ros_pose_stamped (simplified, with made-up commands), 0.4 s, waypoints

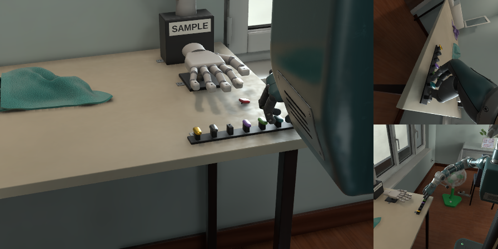R 514 -44 31, 47 4 -88, 4 100 6, 13, tips 18 25 124, 21 59 125, 5 46 118, -9 33 67, -20 34 60. Base. Camera -444 301 534, 88 -15 -46, -17 -98 -2
pose: {position: {x: 0.5141, y: -0.0436, z: 0.0306}, orientation: {x: 0.026, y: 0.970, z: 0.026, w: 0.242}}
gripper: {position: 0.0129}
thumb: {thumb_x: 0.0180, thumb_y: 0.0246, thumb_z: 0.1241}
index: {index_x: 0.0207, index_y: 0.0587, index_z: 0.1249}
middle: {middle_x: 0.0046, middle_y: 0.0463, middle_z: 0.1180}
ring: {ring_x: -0.0089, ring_y: 0.0327, ring_z: 0.0673}
little: {little_x: -0.0197, little_y: 0.0339, little_z: 0.0605}
base: {forward: 0.0000, left: 0.0000, turn_left: 0.000}

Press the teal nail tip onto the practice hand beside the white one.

pose: {position: {x: 0.5142, y: -0.0434, z: 0.0310}, orientation: {x: 0.026, y: 0.970, z: 0.026, w: 0.242}}
gripper: {position: 0.0071}
thumb: {thumb_x: 0.0180, thumb_y: 0.0286, thumb_z: 0.1241}
index: {index_x: 0.0207, index_y: 0.0547, index_z: 0.1249}
middle: {middle_x: 0.0046, middle_y: 0.0465, middle_z: 0.1186}
ring: {ring_x: -0.0096, ring_y: 0.0331, ring_z: 0.0675}
little: {little_x: -0.0192, little_y: 0.0340, little_z: 0.0603}
